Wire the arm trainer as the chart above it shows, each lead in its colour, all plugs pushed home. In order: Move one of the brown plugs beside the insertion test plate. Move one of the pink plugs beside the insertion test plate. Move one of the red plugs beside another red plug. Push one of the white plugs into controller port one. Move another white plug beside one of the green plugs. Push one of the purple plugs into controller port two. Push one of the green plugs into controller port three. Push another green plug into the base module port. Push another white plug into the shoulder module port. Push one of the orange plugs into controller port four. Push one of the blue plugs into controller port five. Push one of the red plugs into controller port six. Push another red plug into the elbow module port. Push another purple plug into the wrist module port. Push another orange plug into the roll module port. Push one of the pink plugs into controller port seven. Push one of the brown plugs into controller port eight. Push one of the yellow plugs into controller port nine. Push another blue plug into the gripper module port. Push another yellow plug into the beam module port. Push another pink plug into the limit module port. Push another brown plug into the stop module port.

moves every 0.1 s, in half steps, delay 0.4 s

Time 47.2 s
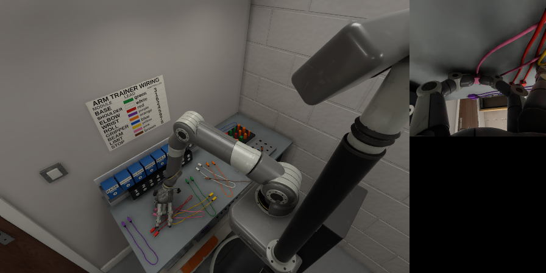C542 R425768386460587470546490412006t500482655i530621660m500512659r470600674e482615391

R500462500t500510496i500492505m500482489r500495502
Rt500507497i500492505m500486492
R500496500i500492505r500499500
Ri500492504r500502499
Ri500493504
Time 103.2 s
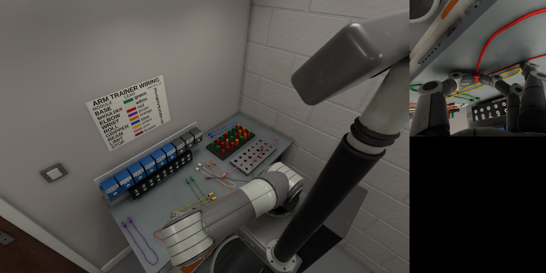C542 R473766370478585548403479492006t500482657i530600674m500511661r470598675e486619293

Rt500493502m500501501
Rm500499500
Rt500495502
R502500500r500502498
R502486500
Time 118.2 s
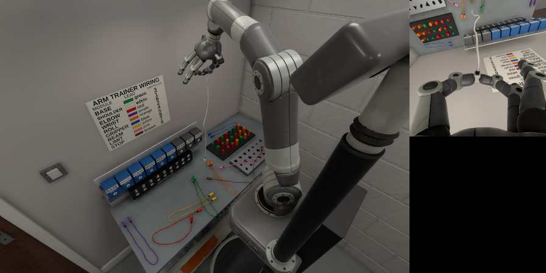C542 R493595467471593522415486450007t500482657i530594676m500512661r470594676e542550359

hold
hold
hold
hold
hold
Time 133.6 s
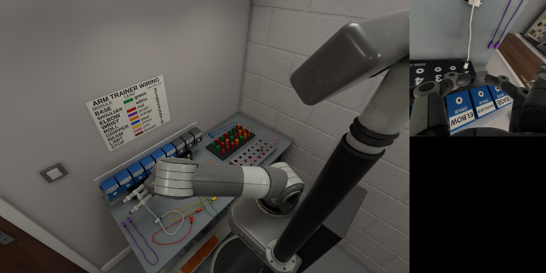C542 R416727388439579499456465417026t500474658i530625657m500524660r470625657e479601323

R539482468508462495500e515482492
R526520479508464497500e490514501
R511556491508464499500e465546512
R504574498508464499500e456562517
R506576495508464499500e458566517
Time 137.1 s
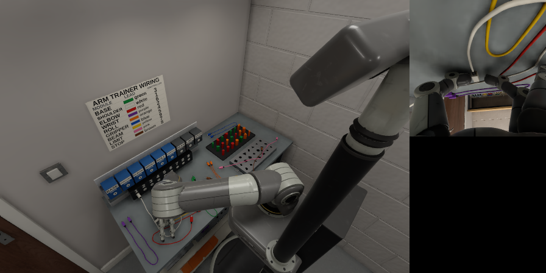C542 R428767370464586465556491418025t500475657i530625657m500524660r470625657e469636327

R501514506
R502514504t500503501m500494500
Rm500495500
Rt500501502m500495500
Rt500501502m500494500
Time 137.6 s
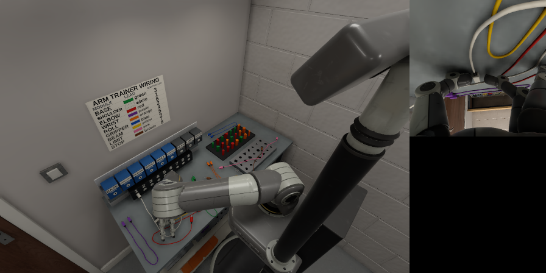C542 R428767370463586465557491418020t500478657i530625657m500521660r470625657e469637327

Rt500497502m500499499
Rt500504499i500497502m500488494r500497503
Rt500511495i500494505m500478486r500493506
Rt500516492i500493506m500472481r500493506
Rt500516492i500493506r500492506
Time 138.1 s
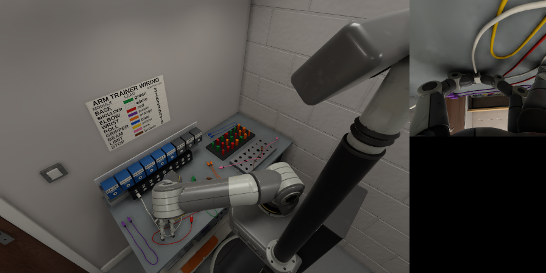C542 R427767371463586466557492418011t500481656i530625657m500515661r470625657e469637327

Rt500516493i500492506r500492506
Rm500473482r500492506
Rt500516492i500492506m500473481r500492505
Rt500517492r500492505
Ri500492506m500472481r500492505
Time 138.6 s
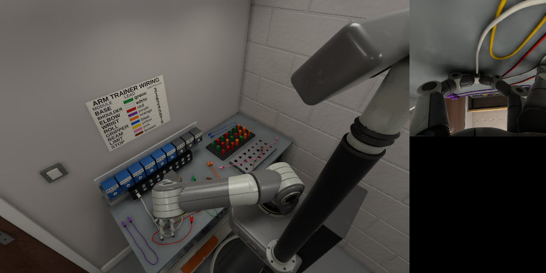C542 R428768371464586465556491418007t500482655i530623658m500512659r470616664e469637328

R504500498r500492505
R504488498
R500470500t500517491i500492506r500497501
R500456502i500492505m500471479
R500454502t500514493i500492505m500475483r500498501
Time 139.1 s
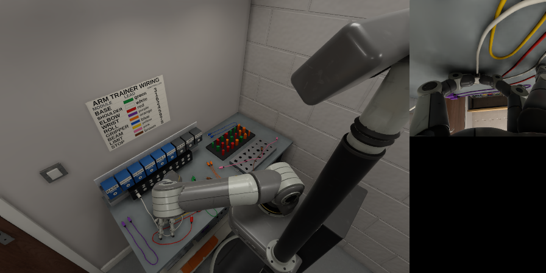C542 R428768371464586465556490418006t500482655i530621660m500512660r470604672e468637328

R500460500t500511495i500492505m500479487r500494503
R500478500t500508497i500492505m500484491
R500494500i500492505r500497501
Ri500492504m500485491
Ri500492504
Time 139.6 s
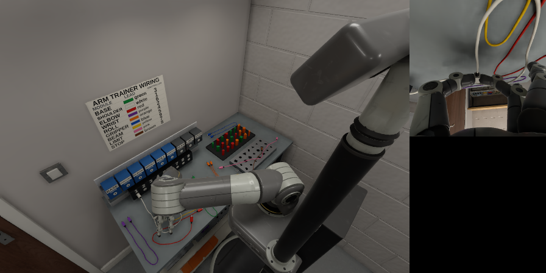C542 R428758371463586465556491418006t500483656i530609668m500512660r470598675e470630327

Ri500493503
hold
hold
hold
R509488511
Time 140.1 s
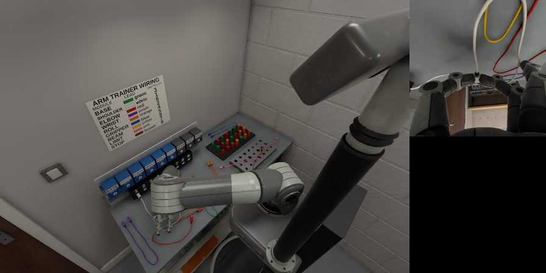C542 R428757371464586465556490418007t500482657i530597675m500512661r470594677e470628326

R519478524500502500500e501488506
R526466537504514498500e504480502
R531460543506526495500e509466493
R529458545506532495500t500509496i500500501m500483490e511462491
R527460545504536496500e511464491
R523462544502536496500t500511495m500480488
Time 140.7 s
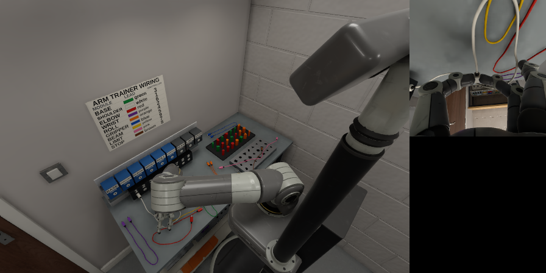C542 R430754373463586465556491417007t500482657i530594676m500512661r470594677e470626327

R521462542502536496500t500513494m500478486
R519464540500536496500t500514492m500475483
R518464538500538498500t500516491m500473481
R516466538498538500500t500517490m500470478
R516468538496536500500e509474505
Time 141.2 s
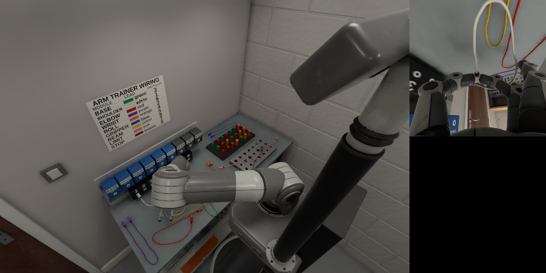C542 R438743386459589480528492404006t500482657i530595676m500512661r470594677e473616325

R521474542496536500500
R521482542496536502500
R527492541496536502500
R529502541496536504500
R532514537498536504500e496508515
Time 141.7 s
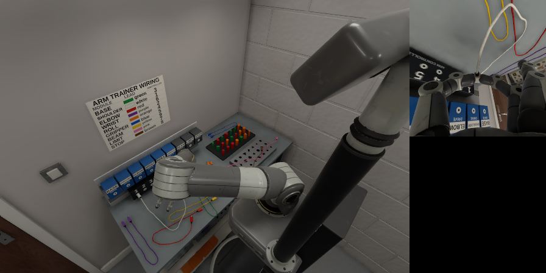C542 R442734397455589494493490401006t500483657i530595677m500512661r470594677e476607327

R532522535498536504500e491516511
R534530531498538504500e489520513
R533534529498538504500e489522513
R535540528498536504500e485530512
R537542526500536504500e485536510
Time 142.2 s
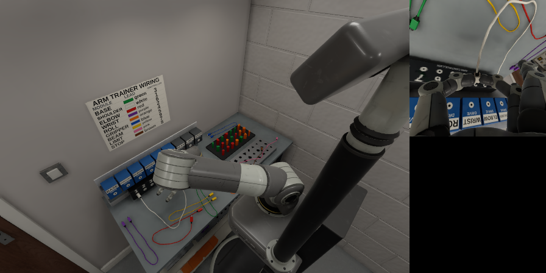C542 R450733408452588507460486410006t500483657i530594677m500512661r470594677e476604332

R532548521500534504500e484540504
R530554515500534502500e486546500
R525560505502530502500e487552491
R520564496502526502500e488560485
R513562493500514500500e489560489
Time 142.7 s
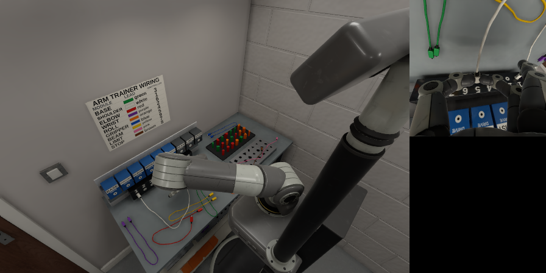C542 R459743417454586523431482430006t500483657i530594677m500512661r470594677e473611336

R508554495
R502544500
R502534500500500500500t500514492i500498500m500474482r500499500
R500518500t500511495i500496501m500479487r500496502
Rt500509496m500483490
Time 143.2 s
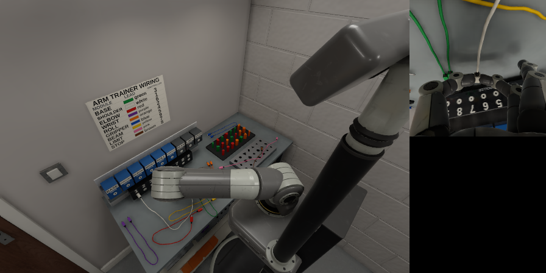C542 R465759418460585534416481449006t500483657i530594677m500512661r470594677e469626334

Rt500510495i500497502m500480488r500499500
Rt500512493i500498501m500477485r500502499
Rt500510495i500498501m500481489r500502499
Rt500503499i500499500m500493497r500500501
Rt500499500m500501500
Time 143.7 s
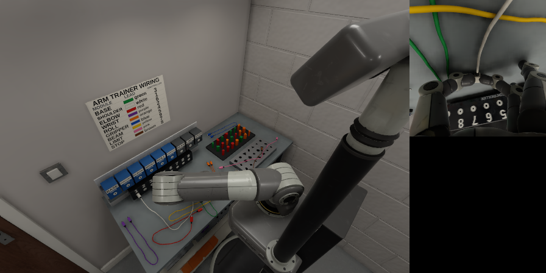C542 R466766418459585533416480449006t500483657i530595676m500513661r470591678e468633336

Rt500498500m500502500r500498501
R500502498t500497500i500499500m500503499
Rt500496500m500503499
Rt500491500i500507496m500510498r500515492
Rt500494500i500517491m500508499r500517491
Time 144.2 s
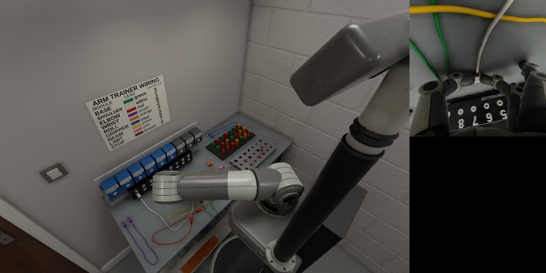C542 R466766418459585533416479449008t500482657i530596675m500514662r470592678e468633336

Rt500497500i500523486m500505499r500522487
Rt500499501i500519488m500501500r500516490
Ri500511492r500515489
Rt500499502i500506495r500510492
R500498500r500507494
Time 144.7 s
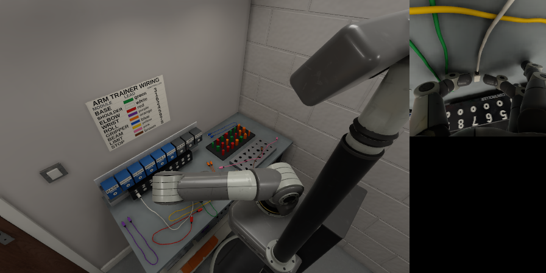C542 R466766418459585533416480449024t500475657i530603671m500523660r470602673e468633336

R500484500i500505496
R504468504
R522454514i500503497
R539444526e504462522
R545432529t500500499
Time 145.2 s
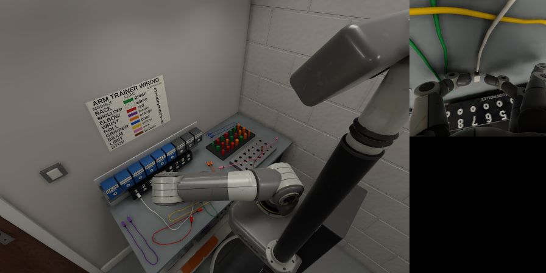C542 R466766418460585534416481449025t500475658i530621661m500524660r470623659e468633335

R532424521500498500500
R491428493502492498500
R450440467502490498500e526436445
R424456448502490498500e531448430
R413466443502488498500e531456434
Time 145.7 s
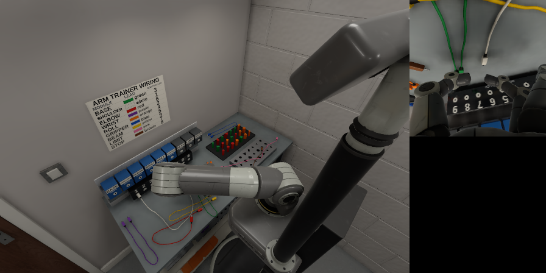C542 R473753422460585534416481449026t500474658i530624657m500524660r470624657e469622339

R411476443502486498500e528466443
R411482443502486498500e525474453
R411490441502486498500e520482460
R409496440502486498500e515490468
R409500442502484498500e511494475
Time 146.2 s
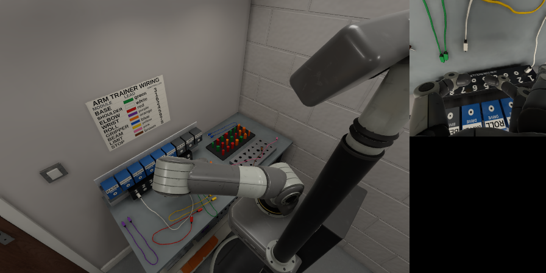C542 R460738414458585531421483441026t500474658i530625657m500524660r470624657e477606327

R411500441502484498500e510496483
R411498441502486500500e507496489
R411498439502486500500e504498496
R411502441502484498500e498502502
R411510441502484498500
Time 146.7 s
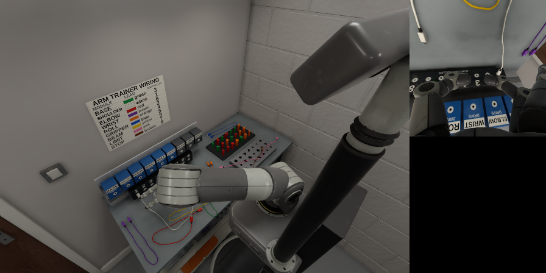C542 R435735397456586527430486430026t500474658i530625657m500524660r470624657e482601317

R413522445502486500500
R418536447502488500500
R428550452500490500500
R439558460500490500500e474558505
R459550472500492500500
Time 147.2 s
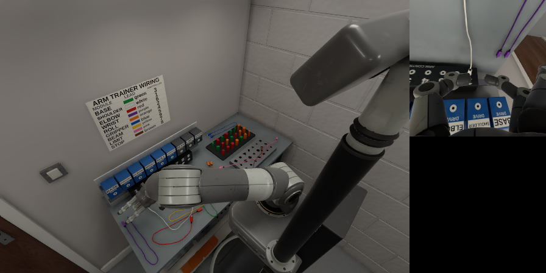C542 R410736381455586522440489421026t500474658i530625657m500524660r470624657e482601316

R476536483500494500500
R489518491
hold
hold
hold
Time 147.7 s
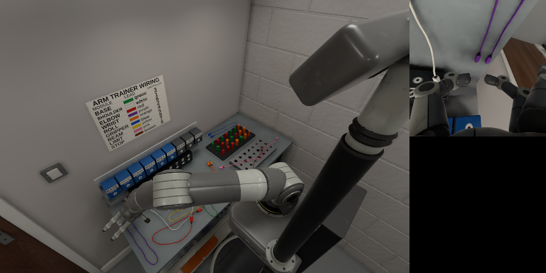C542 R392749369454586519448491415026t500474658i530625657m500524660r470624657e475613320

R489508509
R476520519500502500500
R459532533500504502500e478540541
R448538538e479562526
R459544531500502500500e481570514
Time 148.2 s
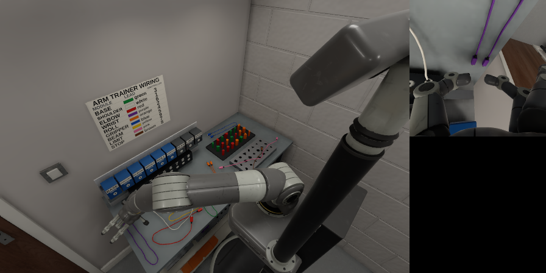C542 R390751368453586518449491414026t500474658i530625657m500524660r470624657e475615320

R474542517
R489536505
R502532496
R513518487
R522506481
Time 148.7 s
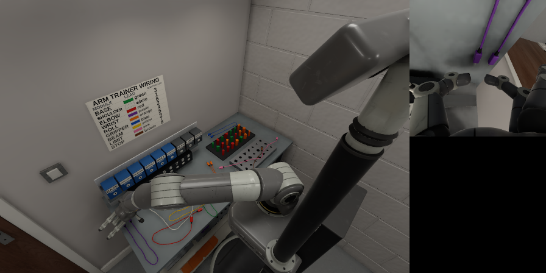C542 R380761376454586520447491416026t500474658i530625657m500524660r470624657e470628328

R527502475t500500501
R528502477
R526502477
R524504481
R515502488
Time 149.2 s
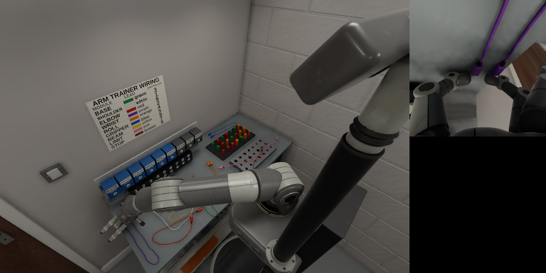C542 R381767374453586520447491416026t500475657i530625657m500524660r470624657e469632329

Rt500499501
hold
hold
R502510500t500504501m500495500
R504514502
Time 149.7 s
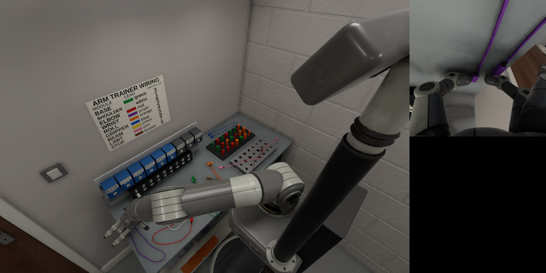C542 R387767369453586520447491416025t500475657i530625657m500524660r470624657e471631320

R504514500t500503501m500495500
Rt500502501m500495500
Rm500495500
Rt500502502m500495500
Rt500502502m500495500
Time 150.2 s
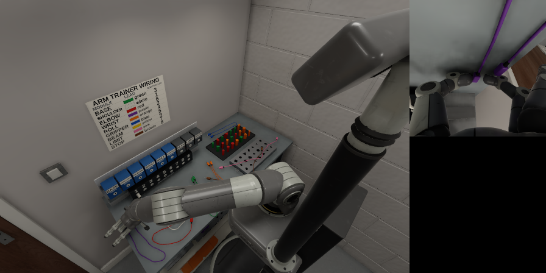C542 R388767370453586520447491416019t500478657i530625657m500520660r470624657e471631319

R499512494t500503502m500495500
Rt500501500i500499501m500494497r500499501
Rt500507496i500494505m500484490r500495504
Rt500514492i500493506m500475482r500493506
Rt500515491i500492506m500475482r500492506
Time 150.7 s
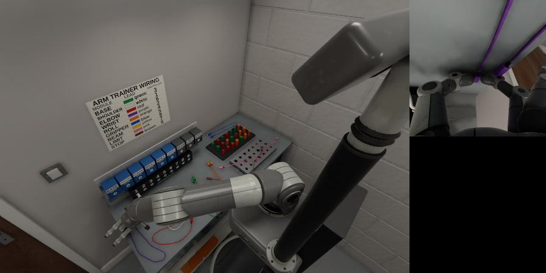C542 R388767370453586520447491416011t500481657i530625657m500515661r470624657e471631320

Rt500517491i500492506m500474483r500492506
Rt500516492i500492506r500492506
Ri500492505r500492505
Ri500492505r500492505
R499500494i500492505r500492505
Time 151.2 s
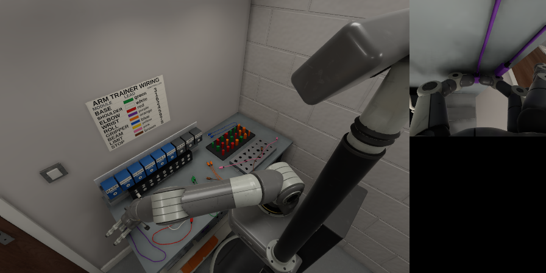C542 R388768370453586520447491416007t500482656i530618662m500512658r470618663e471632320

R499488494i500492505r500492505
R500470498t500516491i500492504r500492504
R500456502t500513493i500493504m500478487r500494503
R500454502t500510495i500492504m500483490r500493503
R500460502t500507497i500493503m500488494r500493503
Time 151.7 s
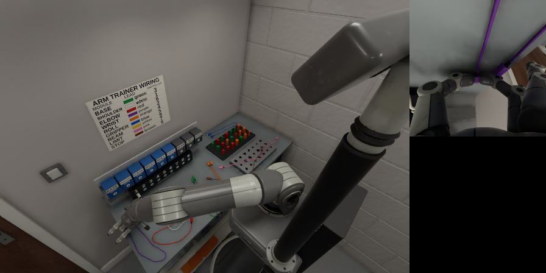C542 R388767369453586520447491416006t500482656i530606671m500512659r470606671e471631320

R500476500i500497501r500495502
Ri500499500r500498500
hold
Ri500501499r500502499
R502498500
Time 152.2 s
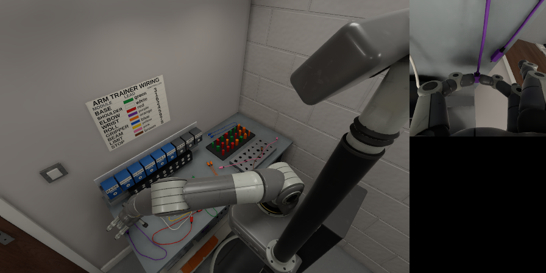C542 R388757369453586520447491416007t500482656i530594677m500512659r470594677e472621321

R511488491
R522478479
R536462464498502502500
R551450452496502502500
R558442443494502505500t500509495i500501500m500487493
R562440443494502505500t500510494m500484491r500501500
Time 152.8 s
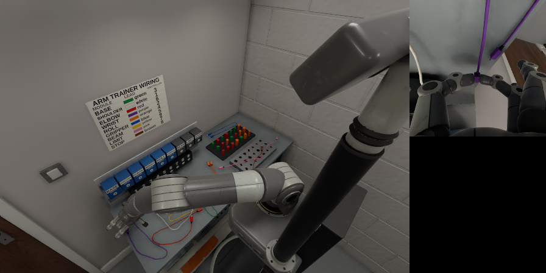C542 R389756368453586520447491416007t500482657i530593676m500512660r470594676e473619321

R562436443494502503500t500512493m500482489e560438445
R560434445494502503500t500514492m500479487e565434455
R559428449494504503500t500515491m500477485
R555422456496504502500t500517490m500474483
R550416462496504502500
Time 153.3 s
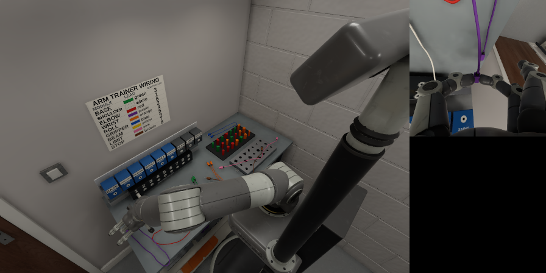C542 R402742355450585517446485417007t500482657i530595676m500512660r470594676e485606304

R545412469498504502500t500518489m500473482
R538406478498502502500
R533402486498502502500e575408556
R526406495500504502500
R520412498
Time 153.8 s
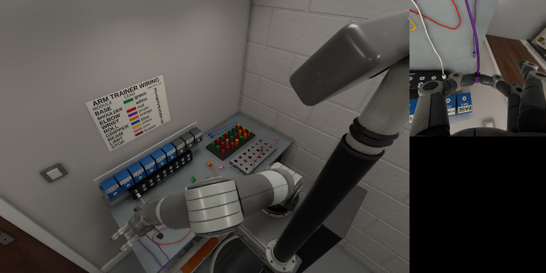C542 R417721342447584514445479419006t500483657i530595676m500512660r470595676e504585297

R516412502500504500500
R513406509502504502500
R513400511
R515396506502504500500
R515394506504504500500
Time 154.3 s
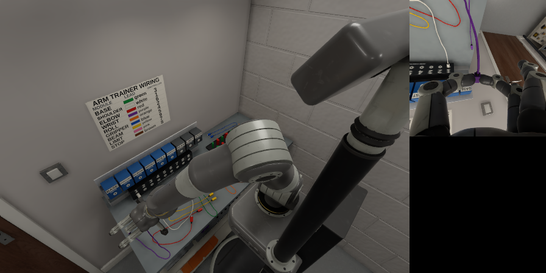C542 R426695338446583515444477421006t500483657i530595676m500513660r470595676e524562313

R515394506504504500500
R515394508506504499500
R515394508506504499500
R511394513506504499500
R511398525506504497500
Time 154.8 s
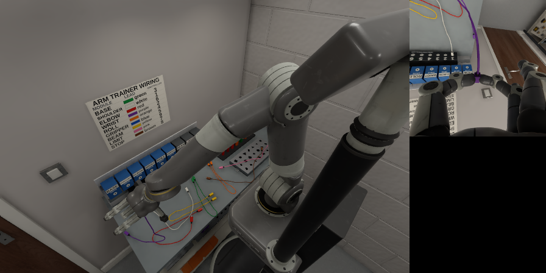C542 R430668340445582518442478422006t500483657i530595676m500513660r470595676e544549339

R507414546506504497500
R500442574506504499500
R492484587506506499500e504500514
R487534584
R486568570506504499500t500516490i500499500m500475485r500499500
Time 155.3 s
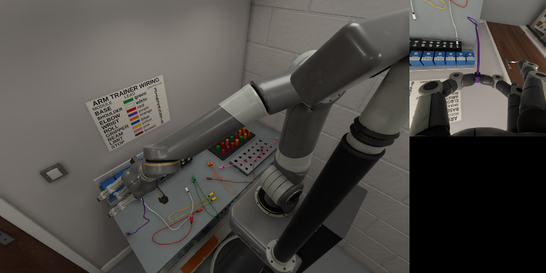C542 R434640343446581523439482423006t500483657i530595676m500513660r470595676e561547348

R489580564t500517489m500472483
R489584562504502500500m500472482
R489586564502502500500i500501500
R489586562502502502500
R488586560500504502500
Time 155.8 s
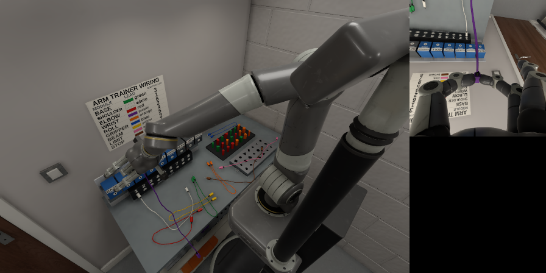C542 R433641364448581529436486424006t500483657i530594676m500513660r470595676e560547349

R488588556
R486592552498502502500
R483596546496502502500
R482598538496502502500
R481600528494500505500
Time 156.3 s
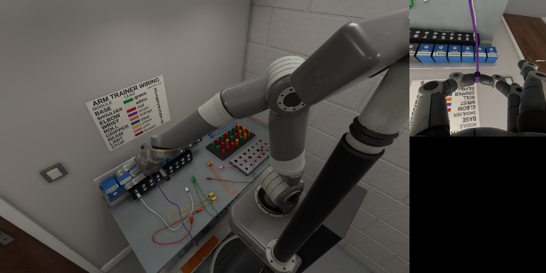C542 R429664381449580532434488426006t500483657i530595676m500512660r470594676e542549343

R478602519492500505500e400562485
R475602511492502505500e405568492
R474604503490502505500e409572494
R475604495491500507500e413576497
R472602487489500507500e422580501
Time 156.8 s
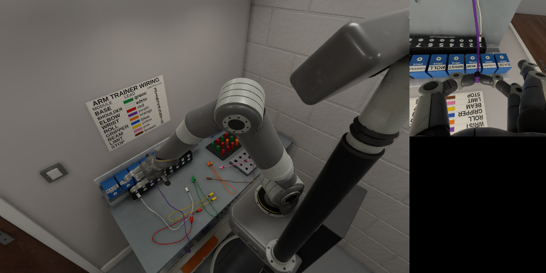C542 R425691392448580530433484427006t500483657i530595676m500512660r470594676e515560338

R472602485489500507500
R474604483487500506500
R474602487487500507500
R473602495487500507500
R481586514487498507500
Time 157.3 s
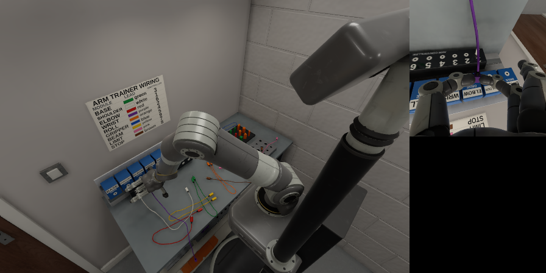C542 R417719393445580524433475430006t500483657i530595676m500512660r470594676e491580337

R495556547485498508500
R507526564487498507500
R510504557
R506494534m500474484
R501496512498500500500t500514491i500497501m500479488r500497501
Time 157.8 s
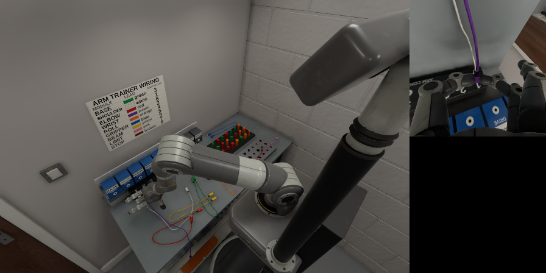C542 R410745391441579516435464433006t500483657i530595676m500512660r470594676e476602344

R500500502t500511493i500494502m500484492r500495502
Rt500508495i500496501m500487494r500497502
Ri500501500r500501500
Rt500509495i500502500r500503499
Ri500514493r500516492
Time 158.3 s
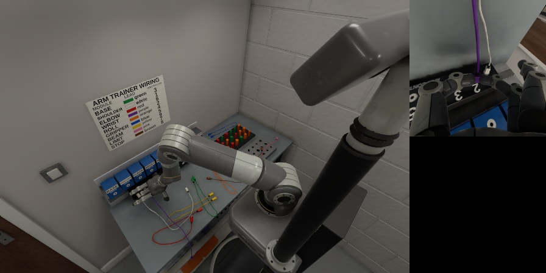C542 R411748403438578511436458435006t500483657i530594677m500512660r470593676e476605359

Ri500517491r500517491
Ri500517490r500517490
Ri500517489r500516489
Ri500516489r500515489
Ri500512491r500512491
